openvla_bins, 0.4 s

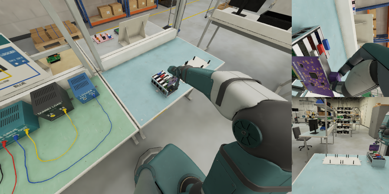R 210 -157 696, 46 10 88, -62 -67 40, 0, tips 15 37 124, 16 57 125, 7 45 63. Base. Head 52 58. Camera 716, 0 -53 -85

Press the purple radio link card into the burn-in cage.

128 133 136 128 128 128 0 128 128 128 128 128 128 128 128 128 128 128 128 128 128
